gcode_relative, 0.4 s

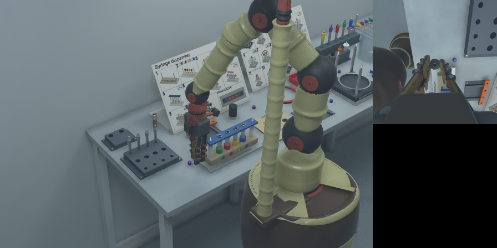R 378 167 105, 0 0 -100, 100 4 0, 24. Base. Camera -969 1108 1460, 67 -45 -59, -56 -83 -1

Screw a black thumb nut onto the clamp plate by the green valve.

G91 G1 X26.0 Y-61.5 Z55.2 A0.0 B0.0 C0.0 S0.1
